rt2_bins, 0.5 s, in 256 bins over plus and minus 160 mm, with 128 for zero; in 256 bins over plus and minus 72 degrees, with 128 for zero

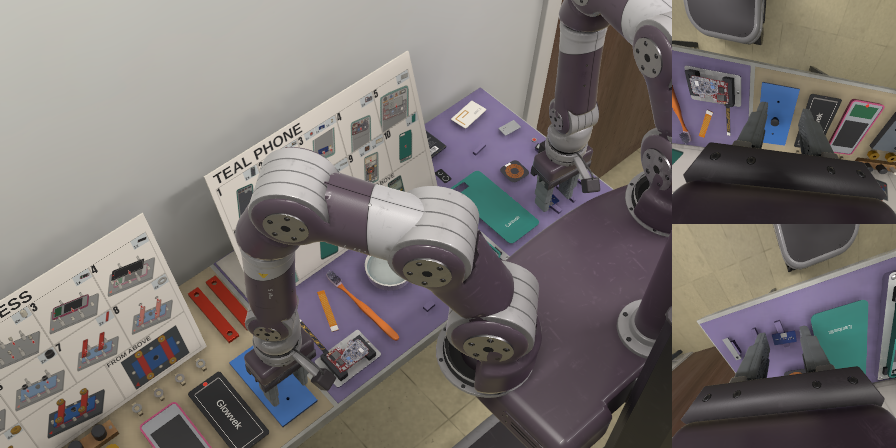R 293 -246 38, -1 0 -100, 14 99 0, 44. L 287 373 91, 0 0 -100, 0 100 0, 45. Base. Camera -296 679 1401, 48 -35 -81, -63 -77 -4

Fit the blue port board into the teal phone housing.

0 128 128 112 128 128 128 144 128 128 128 128 128 128 133 128 128 128
